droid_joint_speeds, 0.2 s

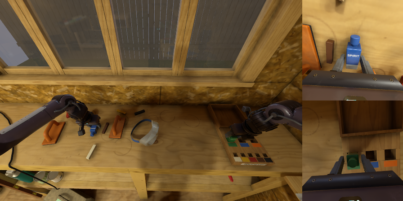R joints 96 81 -113 100 -59 -7 109, 473 -442 1072, 26 -1 -97, -2 -100 0, 50. L joints 56 55 -65 78 -67 -22 -75, 572 350 1019, 26 1 -97, -3 100 0, 44. Torso joints 931. Base. Head 0 43. Camera 139 -1 1647, 73 0 -69, 0 -100 0

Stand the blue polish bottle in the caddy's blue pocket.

[0.00, 0.00, 0.00, 0.00, 0.00, 0.00, 0.00, 0.55, 0.01, -0.01, 0.00, -0.01, -0.01, 0.00, 0.00, 0.62, 0.000, 0.000, 0.000, 0.00, 0.00, 0.00]
